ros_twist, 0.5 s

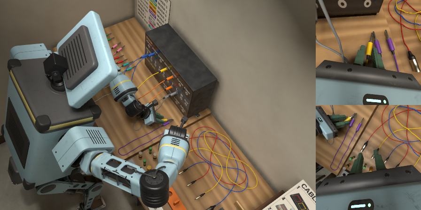R 474 -306 174, 26 27 -93, 70 -71 -1, 30. L 534 -109 16, 67 -29 -69, -40 -92 -1, 21. Base. Camera -11 -792 1519, 32 43 -84, 84 -53 5

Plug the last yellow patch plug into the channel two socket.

right_twist: {linear: {x: 0.000, y: 0.000, z: 0.000}, angular: {x: 0.00, y: 0.00, z: 0.00}}
right_gripper: {position: 0.030}
left_twist: {linear: {x: 0.000, y: 0.000, z: 0.000}, angular: {x: 0.00, y: 0.00, z: 0.00}}
left_gripper: {position: 0.001}
cmd_vel: {linear: {x: 0.000, y: 0.000}, angular: {z: 0.000}}
